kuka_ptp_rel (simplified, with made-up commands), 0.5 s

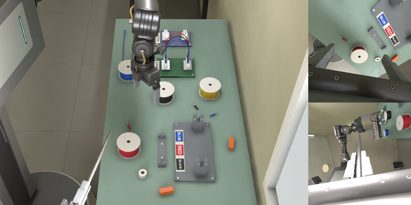R joints 55 64 -97 97 11 59 -32, 440 -236 278, 0 100 6, 0 6 -100, 10. L joints 90 38 -106 116 -70 -8 41, 467 225 209, 6 -8 -99, 81 -58 10, 109. Torso joints 852. Base. Camera 822 -816 1358, -20 64 -74, 95 30 0

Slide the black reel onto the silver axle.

R: PTP_REL {A1 -0.40, A2 0.28, A3 0.14, A4 -0.53, A5 0.36, A6 0.88, A7 0.17}
R: GRIP(0.3)
L: PTP_REL {A1 -5.02, A2 9.24, A3 -5.80, A4 -3.64, A5 6.32, A6 -11.68, A7 -32.94}
SET_torso({t1 2.1})
